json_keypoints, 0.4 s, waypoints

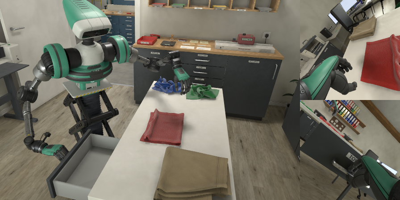R 359 -310 670, 51 39 -77, 60 48 64, 0, tips 16 41 123, 22 52 125, 6 49 125, -13 54 121, -28 57 109. L 506 357 951, 5 0 -100, -98 18 -5, 40, tips 15 -19 124, 21 -74 125, 4 -75 125, -12 -75 121, -27 -77 109. Base. Camera 1321 -533 1520, -69 56 -47, 62 78 2
{"right": {"points": [297.0, -356.2, 761.5, 352.6, -314.6, 663.2, 364.6, -305.0, 676.1], "thumb": [15.6, 40.8, 123.3], "index": [22.3, 51.7, 125.0], "middle": [5.8, 48.7, 124.7], "ring": [-13.2, 54.1, 121.3], "little": [-27.5, 56.9, 109.0]}, "left": {"points": [499.8, 356.8, 1070.9, 476.5, 362.3, 949.5, 535.8, 351.2, 952.6], "thumb": [15.1, -18.7, 124.2], "index": [21.0, -73.8, 125.5], "middle": [3.9, -74.6, 125.0], "ring": [-12.4, -74.7, 121.3], "little": [-27.3, -76.6, 109.4]}, "base": [0.0, 0.0, 0.000]}

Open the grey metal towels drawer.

{"right": {"points": [287.5, -360.6, 763.1, 343.1, -318.8, 664.9, 355.1, -309.3, 677.7], "thumb": [20.6, 65.8, 111.2], "index": [19.7, 36.7, 118.0], "middle": [5.0, 41.3, 120.3], "ring": [-11.2, 47.1, 118.3], "little": [-25.6, 52.4, 107.5]}, "left": {"points": [498.2, 356.7, 1071.7, 475.3, 362.2, 950.3, 534.3, 351.2, 953.6], "thumb": [15.0, -18.8, 124.2], "index": [21.7, -73.2, 125.5], "middle": [3.9, -74.6, 124.9], "ring": [-12.4, -74.8, 121.3], "little": [-27.3, -76.7, 109.4]}, "base": [0.0, 0.1, 0.000]}
